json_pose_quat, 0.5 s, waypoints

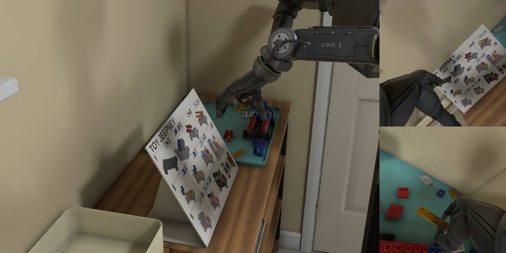R 328 -384 877, 5 4 -100, 69 -73 0, 5, tips 14 26 90, 15 50 91, 5 38 53, -8 35 47, -18 35 43. L 483 258 1119, 0 0 -100, -91 42 0, 81, tips 13 10 103, 18 -89 104, 3 -90 105, -11 -90 102, -24 -88 86. Base. Camera 721 1302 1570, -10 -91 -41, -99 11 -1
{"right": {"position": [0.328, -0.384, 0.877], "rotation": [0.011, -0.929, -0.369, -0.030], "gripper": 0.005, "thumb": [0.014, 0.026, 0.090], "index": [0.015, 0.050, 0.091], "middle": [0.005, 0.038, 0.053], "ring": [-0.008, 0.035, 0.047], "little": [-0.018, 0.035, 0.043]}, "left": {"position": [0.483, 0.258, 1.119], "rotation": [0.000, 0.537, -0.844, 0.000], "gripper": 0.081, "thumb": [0.013, 0.010, 0.103], "index": [0.018, -0.089, 0.104], "middle": [0.003, -0.090, 0.105], "ring": [-0.011, -0.090, 0.102], "little": [-0.024, -0.088, 0.086]}, "base": [0.000, 0.000, 0.000]}

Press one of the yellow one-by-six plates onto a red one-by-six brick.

{"right": {"position": [0.312, -0.337, 0.862], "rotation": [0.022, -0.846, -0.531, -0.035], "gripper": 0.000, "thumb": [0.015, 0.031, 0.088], "index": [0.015, 0.045, 0.089], "ring": [-0.009, 0.036, 0.047], "little": [-0.017, 0.034, 0.044]}}
